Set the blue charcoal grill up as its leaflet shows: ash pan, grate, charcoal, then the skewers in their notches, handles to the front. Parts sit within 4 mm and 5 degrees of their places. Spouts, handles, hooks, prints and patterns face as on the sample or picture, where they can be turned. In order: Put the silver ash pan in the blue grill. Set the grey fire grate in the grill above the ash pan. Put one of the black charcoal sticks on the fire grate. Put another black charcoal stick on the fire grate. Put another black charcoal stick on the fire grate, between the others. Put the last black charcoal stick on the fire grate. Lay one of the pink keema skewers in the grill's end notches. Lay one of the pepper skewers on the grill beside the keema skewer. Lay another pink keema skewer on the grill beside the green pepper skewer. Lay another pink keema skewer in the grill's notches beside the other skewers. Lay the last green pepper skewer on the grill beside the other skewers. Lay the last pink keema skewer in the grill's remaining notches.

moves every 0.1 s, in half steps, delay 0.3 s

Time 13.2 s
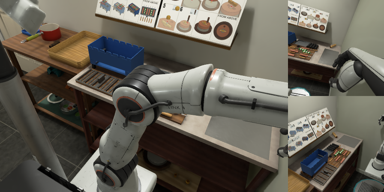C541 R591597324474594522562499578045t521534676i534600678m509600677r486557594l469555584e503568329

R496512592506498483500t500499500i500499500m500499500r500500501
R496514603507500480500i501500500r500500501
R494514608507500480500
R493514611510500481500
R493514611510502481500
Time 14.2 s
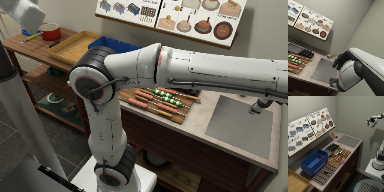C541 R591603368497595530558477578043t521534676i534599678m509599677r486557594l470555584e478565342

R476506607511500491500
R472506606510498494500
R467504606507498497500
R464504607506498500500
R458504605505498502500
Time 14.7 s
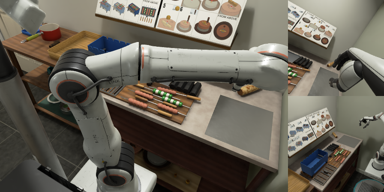C541 R588606398506592538555465576043t521534676i534599678m509599677r486557594l470555584e467566339

R456506600
R454506599504500500500
R445508598504498500500
R441510595
R439516594504498499500
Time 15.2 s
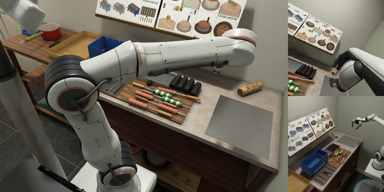C541 R578608426504591541554464576043t521534676i534599678m509599677r486557594l470555584e466567334

R435520591
R432526588504498499500
R430530584503498497500
R430538582501498497500
R430540578499498498500
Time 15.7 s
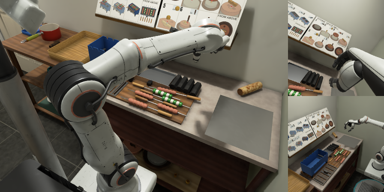C541 R563612451504591541553463576043t521534676i534599678m509599677r486557594l470555584e470566329

R431546575499496498500
R430552573497496497500
R432558571495498498500
R433562568493498499500
R435568563493498499500
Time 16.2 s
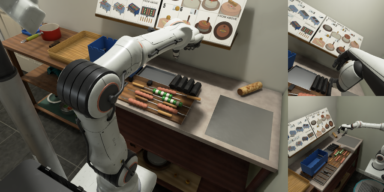C541 R546622473505592540551463578043t521534676i534599678m509599677r486557594l470555584e477565331

R439572561492498497500
R442576558494498496500
R444576555494496496500
R444578555494496496500
R446578554494498496500
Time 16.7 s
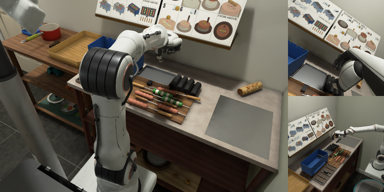C541 R529640491507594532549469581043t521534676i534599678m509599677r486557594l470555584e484565345

R451576550494498496500
R459564542497498497500
R469548530497500499500
R478534520499500498500
R491514510
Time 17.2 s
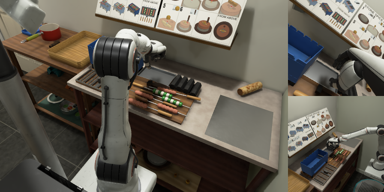C541 R515662506511596525546473585043t521534676i534599678m509599677r486557594l470555584e486568365

R498502501500498500500
hold
hold
hold
hold
